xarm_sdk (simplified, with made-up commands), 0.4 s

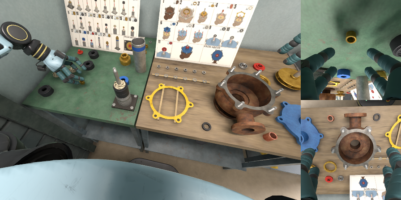R 402 -299 1120, 0 0 -100, 0 100 0, 112, tips 19 -66 131, 19 66 131, -19 66 131, -19 -66 131. L 437 414 878, 17 -47 -86, 94 34 0, 51, tips 18 34 132, 19 -34 131, -19 -33 131, -19 33 131. Base. Camera 120 15 1290, 52 11 -85, 21 -98 0
right.set_servo_cartesian([402.1, -298.7, 1120.3, -180.0, -0.1, 180.0])
right.set_gripper_position(850)
right.move_thumb(18.6, -65.9, 131.1)
right.move_index(18.6, 65.7, 131.2)
right.move_middle(-18.6, 65.7, 131.2)
right.move_ring(-18.6, -65.7, 131.2)
left.set_servo_cartesian([437.3, 414.1, 877.8, 180.0, 30.3, 109.9])
left.set_gripper_position(388)
left.move_thumb(18.2, 33.6, 131.6)
left.move_index(18.6, -33.6, 131.4)
left.move_middle(-18.6, -32.6, 130.9)
left.move_ring(-18.6, 32.9, 130.8)
base.move(0.0, 0.0, 0.0)

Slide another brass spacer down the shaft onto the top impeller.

right.set_servo_cartesian([402.3, -298.6, 1120.2, -180.0, -0.1, 180.0])
left.set_servo_cartesian([437.9, 414.8, 853.9, 179.9, 30.2, 109.9])
left.set_gripper_position(282)
left.move_thumb(18.2, 25.3, 130.9)
left.move_index(18.6, -25.8, 130.9)
left.move_middle(-18.6, -25.0, 130.9)
left.move_ring(-18.6, 25.3, 130.9)
base.move(-0.1, -0.1, 0.0)
